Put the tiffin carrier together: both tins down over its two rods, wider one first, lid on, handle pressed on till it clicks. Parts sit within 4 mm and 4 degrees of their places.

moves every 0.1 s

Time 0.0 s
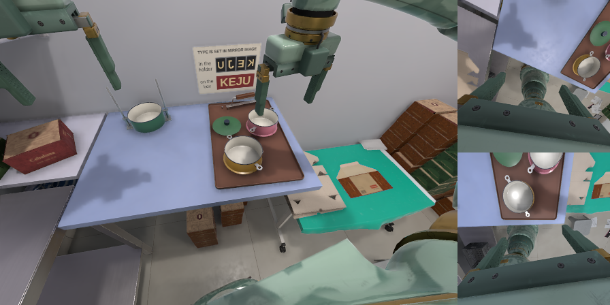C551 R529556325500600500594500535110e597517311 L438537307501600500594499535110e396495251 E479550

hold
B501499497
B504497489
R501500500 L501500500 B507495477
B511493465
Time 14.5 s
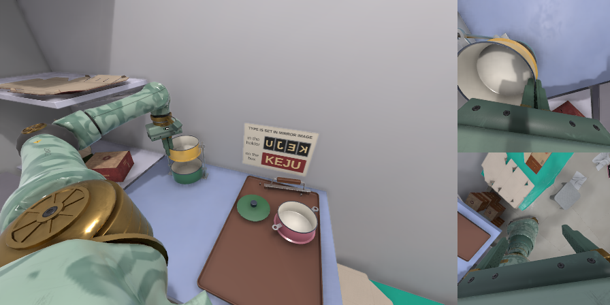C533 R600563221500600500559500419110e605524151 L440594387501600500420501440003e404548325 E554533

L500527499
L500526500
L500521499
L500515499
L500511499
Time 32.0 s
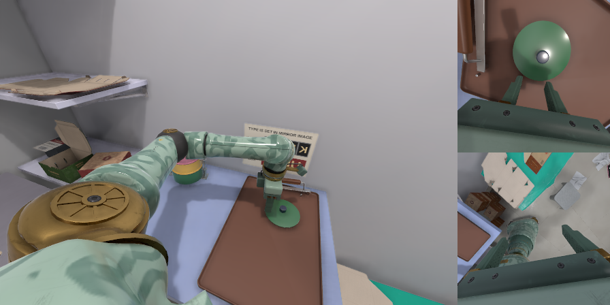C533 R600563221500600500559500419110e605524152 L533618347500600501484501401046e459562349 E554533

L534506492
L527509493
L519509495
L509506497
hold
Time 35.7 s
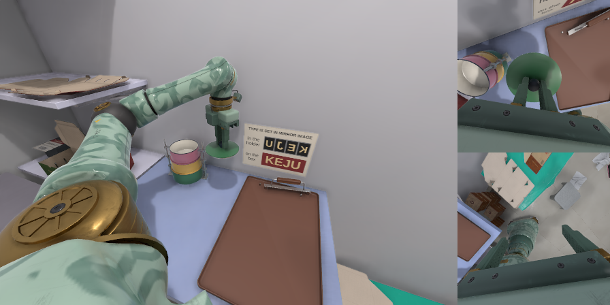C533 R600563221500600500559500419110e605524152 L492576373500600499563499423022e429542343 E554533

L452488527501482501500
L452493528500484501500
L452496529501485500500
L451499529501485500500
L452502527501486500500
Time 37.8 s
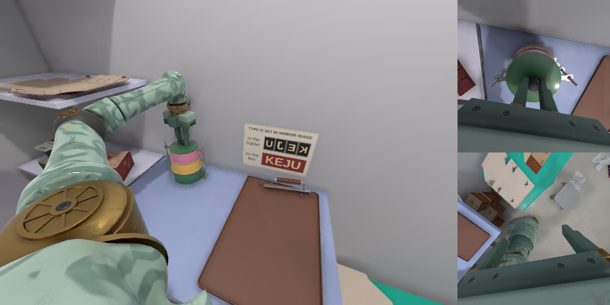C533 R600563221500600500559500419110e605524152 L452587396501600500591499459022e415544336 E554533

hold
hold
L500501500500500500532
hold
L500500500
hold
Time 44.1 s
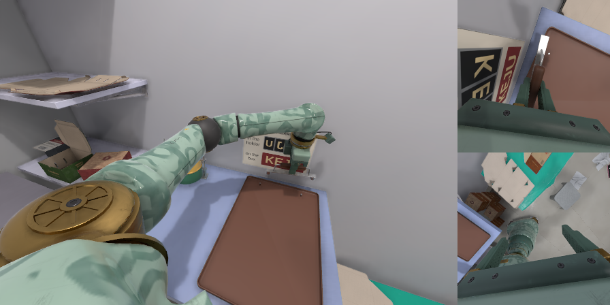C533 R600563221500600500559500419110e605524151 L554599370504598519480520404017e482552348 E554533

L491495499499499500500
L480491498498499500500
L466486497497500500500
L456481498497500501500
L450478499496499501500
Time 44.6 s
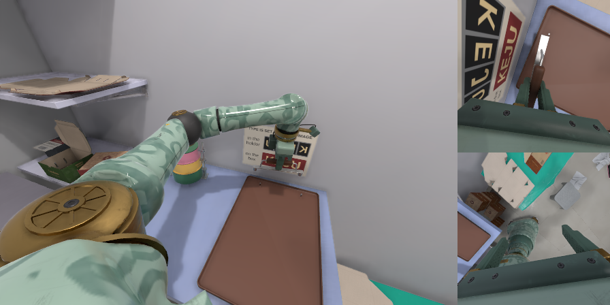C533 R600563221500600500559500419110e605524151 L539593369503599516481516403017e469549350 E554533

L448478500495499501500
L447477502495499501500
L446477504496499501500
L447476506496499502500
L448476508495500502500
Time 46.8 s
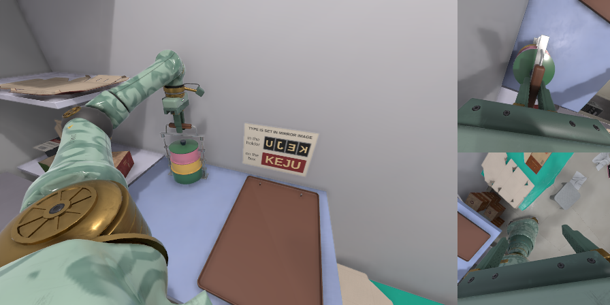C533 R600563221500600500559500419110e605524151 L452573396500600500484500401017e418542338 E554533

L501502500500501500500
L501505500
L500507500501501499500
L499506500
L499503499
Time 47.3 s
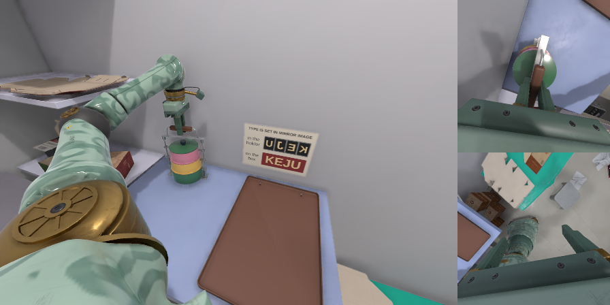C533 R600563221500600500559500419110e605524152 L452576396501600501483501401017e417543337 E554533

hold
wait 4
L501500499
hold
L500499499499500500500
L500499500
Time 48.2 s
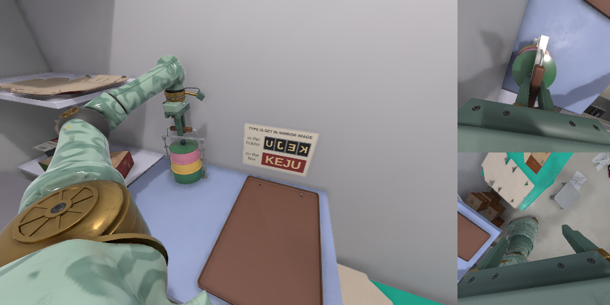C533 R600563221500600500559500419110e605524151 L452576396501600500483500401017e417543337 E554533

hold
L500501499
L500504499
L500507499
L500508499
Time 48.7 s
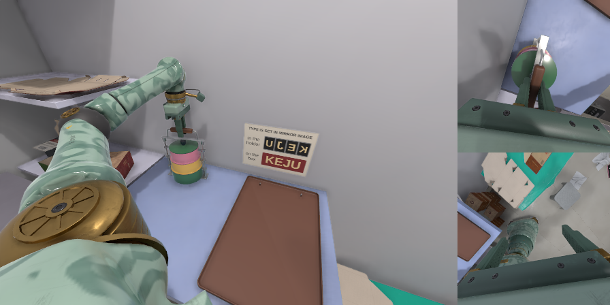C533 R600563221500600500559500419110e605524151 L452578396501600500483500401017e417543337 E554533

L501508499
L500510499
L501510499
L501509499
hold
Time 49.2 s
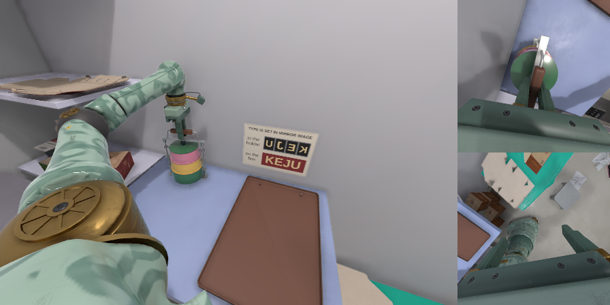C533 R600563221500600500559500419110e605524152 L452580396501600500483500401017e417543337 E554533

hold
hold
L500502499
L501499500
L501498500
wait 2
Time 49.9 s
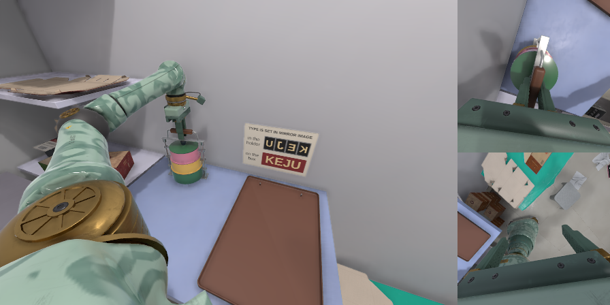C533 R600563221500600500559500419110e605524152 L452580396501600500483500401017e417543336 E554533

L500499500
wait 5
L500500499
Le500495500
hold
L500501499
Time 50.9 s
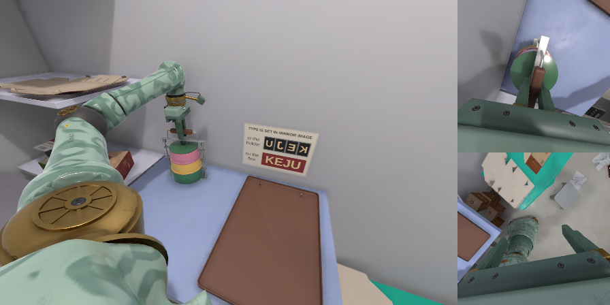C533 R600563221500600500559500419110e605524152 L452580396500600500483500401017e416542336 E554533

Re499500500 Le499495499
L500502499
hold
hold
L499503499499500499500
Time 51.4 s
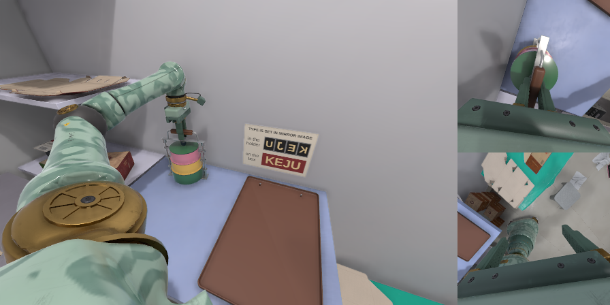C533 R600564221500600500559500419110e605524152 L452580396501600500483501401017e416541336 E554533

hold
hold
L498504499
L498504498499499500540
L498503499499499500540
L499502499500500500539
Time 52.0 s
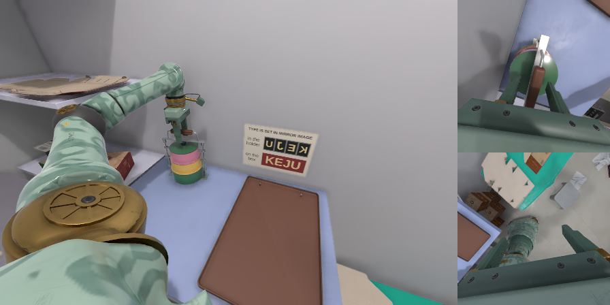C533 R600564221500600500559500419110e605524152 L452581396501600499484500401052e416541336 E554533

L500498499
hold
L500492500
L500484500
L500472500
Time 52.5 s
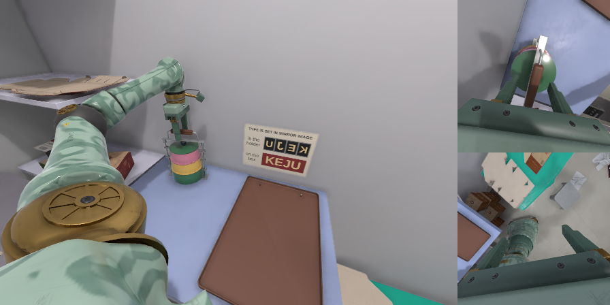C533 R600564221500600500559500419110e605524152 L452576396501600500483500401060e417541336 E554533

L501462500499500500500
L501464500e517506511
L500475500e510505506
L500486501500500500500e493449488
Le490448486
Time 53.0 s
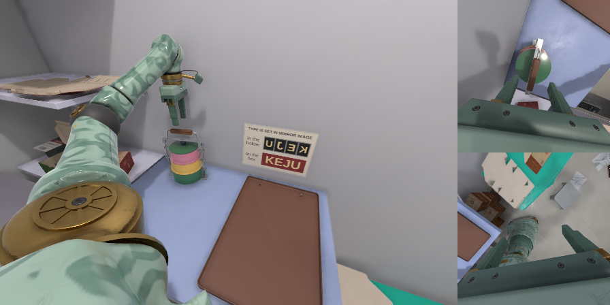C533 R600563221500600500559500419110e605524152 L452563396502600499484500401060e422542340 E554533

Le490450486
Le489449486
Le489449486
L500496500e489449486
Le489449486
L500500500500500500500
hold
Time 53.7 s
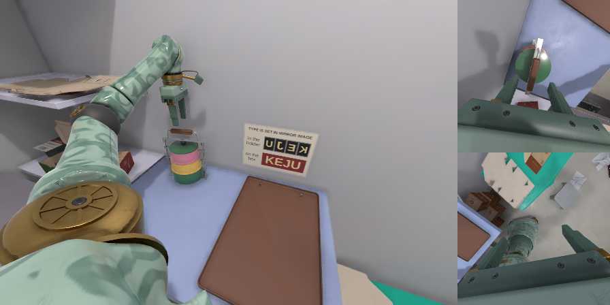C533 R600563221500600500559500419110e605524152 L452563396501600499484499401060e422542340 E554533

hold
L499499499
hold
hold
hold
hold
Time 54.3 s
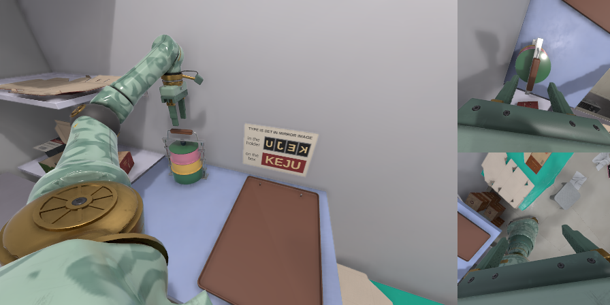C533 R600563221500600500559500419110e605524152 L452563396501600499483499401060e422542340 E554533

hold
hold
hold
hold
hold
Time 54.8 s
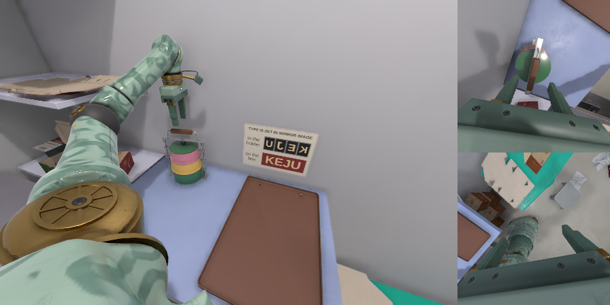C533 R600563221500600500559500419110e605524152 L452563396501600499483499401060e422542340 E554533

done
